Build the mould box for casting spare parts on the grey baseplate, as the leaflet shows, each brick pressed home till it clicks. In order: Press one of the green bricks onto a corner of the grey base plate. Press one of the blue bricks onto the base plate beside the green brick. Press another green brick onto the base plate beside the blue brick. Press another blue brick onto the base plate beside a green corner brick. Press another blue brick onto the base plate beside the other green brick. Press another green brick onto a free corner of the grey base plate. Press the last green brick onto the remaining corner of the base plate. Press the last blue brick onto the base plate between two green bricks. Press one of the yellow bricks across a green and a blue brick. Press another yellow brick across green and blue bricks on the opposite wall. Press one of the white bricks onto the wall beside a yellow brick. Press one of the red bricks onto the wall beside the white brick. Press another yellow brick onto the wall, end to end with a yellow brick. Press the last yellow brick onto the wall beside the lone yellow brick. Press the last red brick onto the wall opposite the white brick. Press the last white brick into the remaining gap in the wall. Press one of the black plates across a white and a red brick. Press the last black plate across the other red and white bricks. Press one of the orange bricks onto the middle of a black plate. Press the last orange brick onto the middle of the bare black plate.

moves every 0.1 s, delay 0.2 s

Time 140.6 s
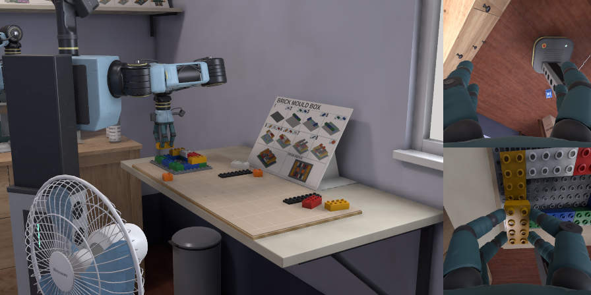C512 R444606739502600498553498415025t519480630i519521631m481521631r481480631e494533685 L299554750500600500595500468112t519566631i519434631m481434631r481566631e258532695

hold
hold
R500503499500503501500
R500507499499504501500
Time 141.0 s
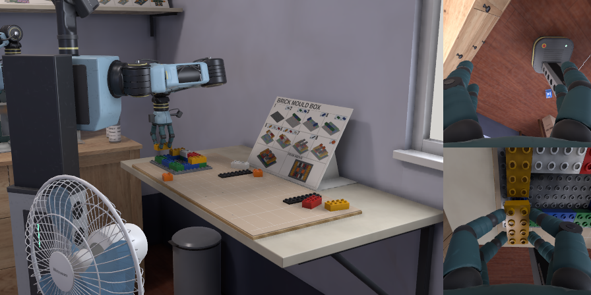C512 R443606738501600499555498417025t519480630i519521631m481521631r481480631e494533685 L299554750500600500595500468112t519566631i519434631m481434631r481566631e258532695

R501511499
R501512499500502500500
R501511499
R501509499
